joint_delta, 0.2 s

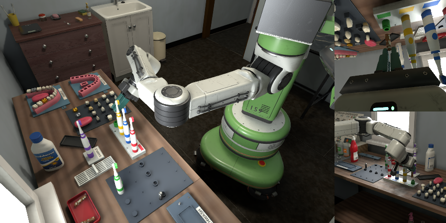R joints 24 90 93 106 -42 -103 -105, 594 -492 116, 71 -27 -65, 36 93 0, 10. Torso joints 206. Camera 1027 38 711, -61 -39 -68, -55 84 1

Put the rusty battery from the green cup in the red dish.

R481521468486467520555491 T503
